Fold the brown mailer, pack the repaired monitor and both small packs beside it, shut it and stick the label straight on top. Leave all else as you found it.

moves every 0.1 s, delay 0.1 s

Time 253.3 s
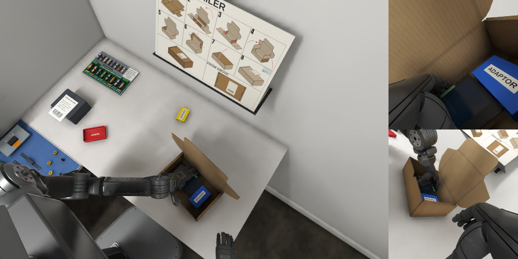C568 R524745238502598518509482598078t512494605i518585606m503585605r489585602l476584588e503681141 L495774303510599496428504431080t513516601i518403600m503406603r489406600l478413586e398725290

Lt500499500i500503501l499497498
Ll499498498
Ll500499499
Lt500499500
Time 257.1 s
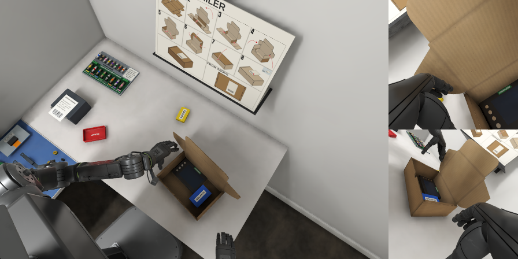C568 R524745238502598518509482598078t512494605i518585606m503585605r489585602l476584588e503681141 L472745325518598503438514422080t512512603i517412605m503410604r490408601l476411585e375720301

L439498560498494502500
L445500563498494503500
L455502566498494503500
L484506567497493502500
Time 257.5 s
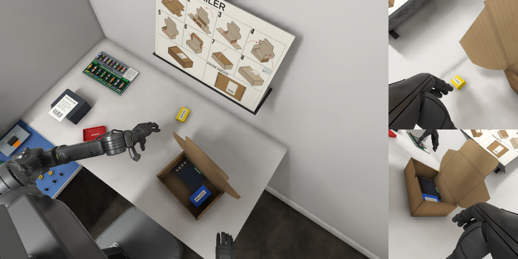C568 R523745238502598518509482598078t512494605i518585606m503585605r489585602l476584588e503681141 L455746346515599501443510418080t512512603i517412605m503410604r490408601l476411585e361711310

L515510564497493502500
L543513558497493502500
L561514551498493502500
L569515546498493502500
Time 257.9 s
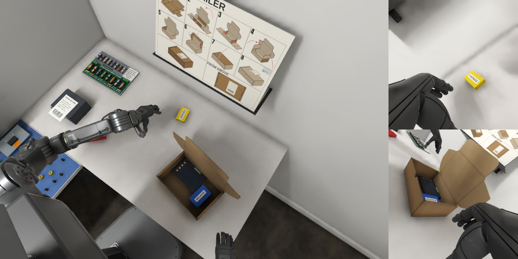C568 R524745238502598517509482598078t512494605i518585606m503585605r489585602l476584588e503681141 L464750366513599498450505414080t512512603i517412604m503410604r490408601l476411585e376712318

L571517542498494502500
L566526537498494502500
L558535532498494502500
L540531521
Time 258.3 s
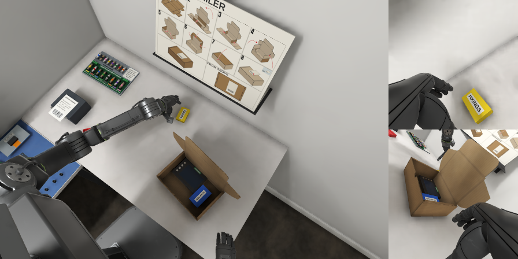C568 R524745238502598517509482598078t512494605i518585606m503585605r489585602l476584588e503681141 L485758379510599495456500410080t512512603i517411604m503410604r490408601l476411585e404710322

hold
hold
hold
L500500499
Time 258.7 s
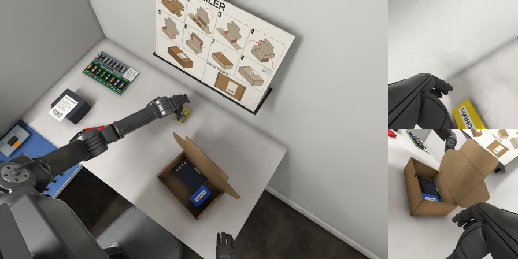C568 R524745238502598518509482598078t512494605i518585606m503585605r489585602l476584588e503681140 L490763381510599495458500409080t512512603i517411604m503410604r490408601l476411585e413708322

hold
hold
L500511499
L499521499
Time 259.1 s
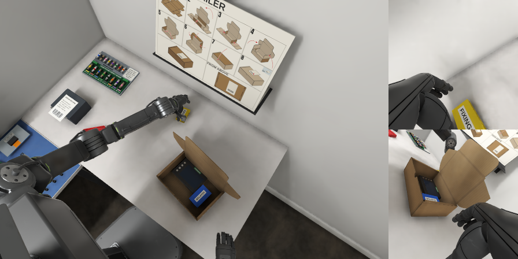C568 R524745238502598518509482598078t512494605i518585606m503585605r489585602l476584588e503681141 L491764381510599496458500409080t512512603i517411604m503410604r490408601l476411585e413708322

L499530499
L499530499500501500500
L499522499
L498512499t500497501i500503501m500502501r500503501l500503502
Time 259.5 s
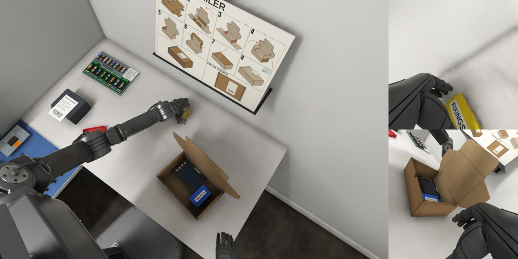C568 R524745238502598518509482598078t512494605i518585606m503585605r489585602l476584588e503681140 L491773381510599496457500410080t512512603i517411604m503410604r490408601l476411585e417707321

Lt500492502i500508501m500507501r500508501l500507504
Lt500489502i500512501m500511501r500512501l501509505
Lt500491501m500512500r500512500l501509504
Lt500489500m500512500r500511500l500509503
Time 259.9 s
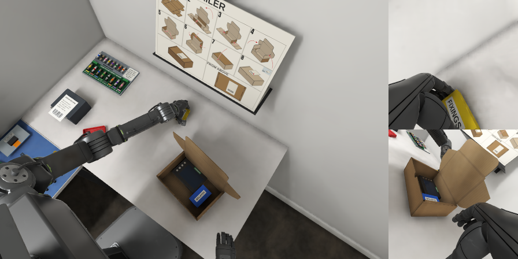C568 R524745238502598518509482598078t512494605i518585606m503585605r489585602l476584588e503681140 L490774381510599496457500410069t513503605i517423606m503420605r490420602l477420590e417707320

Lt500499500i500494499m500499500r500502500l500501501
Lt500495501i500498501m500497500r500501500
Lt499490502i500500501m500499500
Lt500488501i500504501
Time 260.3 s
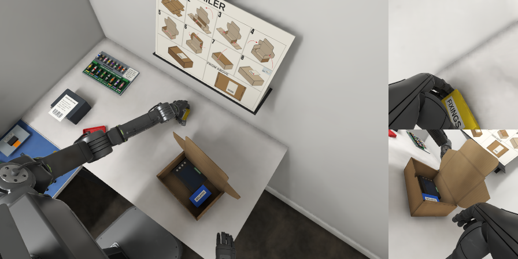C568 R524745238502598518509482598078t512494605i518585606m503585605r489585602l476584588e503681141 L490774381509599496457500410067t513500605i517420606m503420605r489422602l477421590e417707320

Lt500489500i500505500m500503500l500501500
Lt500490500
Lm500504500
Lt500489500i500505500m500504500l500501501
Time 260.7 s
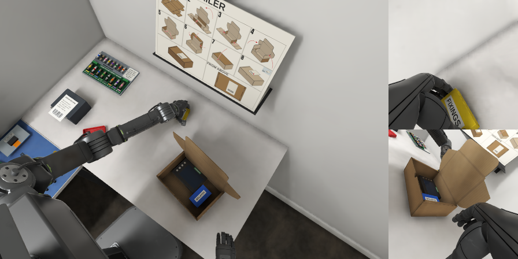C568 R524745238502598518509482598078t512494605i518585606m503585605r489585602l476584588e503681140 L490774381509599496457500410065t513498605i517420606m503420605r489421602l477422590e417707320

hold
L499499500m500504500
L499494500
L499486500
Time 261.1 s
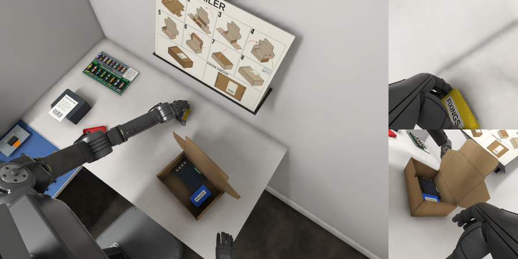C568 R524745238502598518509482598078t512494605i518585606m503585605r489585602l476584588e503681140 L490774381509599496457500410065t513498605i517421605m503421605r489421602l477423591e417707320

L499473500
L499464500e486499507
L499469499
hold
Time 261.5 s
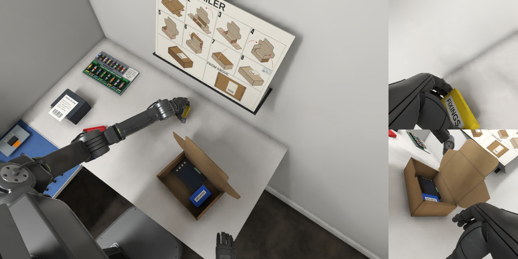C568 R524745238502598518509482598078t512494605i518585606m503585605r489585602l476584588e503681141 L491765381510599496457500410065t513498605i517421605m503421605r489421602l477423591e413708322

hold
hold
hold
L499499500t499489500i500506501
L494491495500505500500
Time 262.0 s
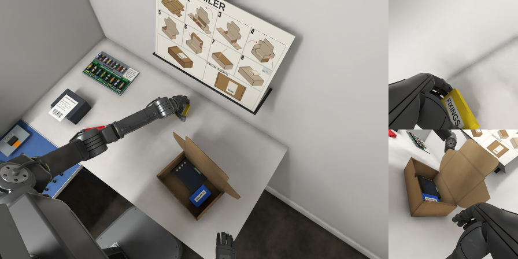C568 R524745238502598518509482598078t512494605i518585606m503585605r489585602l476584588e503681141 L491763381509599496457500410065t513498605i517421605m503421605r489421602l477423591e412708322

L484476486500516500500
L472468474500526500500
L461469463500532500500
L454475454500535500500
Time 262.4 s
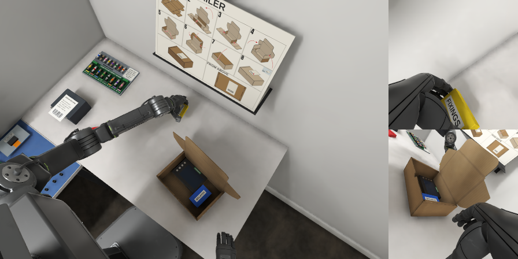C568 R524745238502598518509482598078t512494605i518585606m503585605r489585602l476584588e503681141 L485756377509599495442501418065t513498605i517421606m503421605r489421602l477423591e398709324

L451480450499536500500
L451483448499536500500
L451484447499536500500e432472509
L456486444499536500500e440469508
